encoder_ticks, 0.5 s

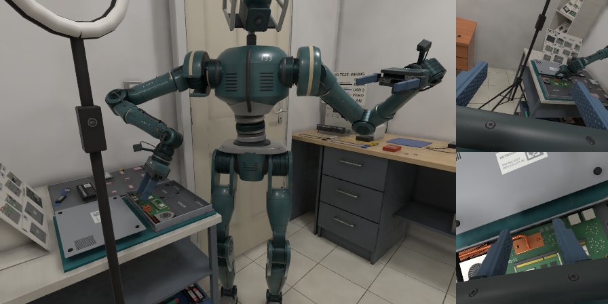R joints 51 63 -92 124 24 -87 -57, 368 -332 873, 36 -42 -84, -77 -64 -1, 54. L joints -21 44 61 117 132 -86 139, 307 372 1216, 51 -85 -15, -84 -53 11, 110. Torso joints 483. Base. Camera 1094 90 1234, -95 -17 -27, -17 99 -2
2627,2768,1002,3457,2321,1053,1402,54,1812,2552,2740,3379,3547,1066,3629,110,483,0,0,2048

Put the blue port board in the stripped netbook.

2620,2870,1107,3393,2571,1069,1546,45,1812,2552,2741,3380,3547,1066,3630,110,483,0,0,2048
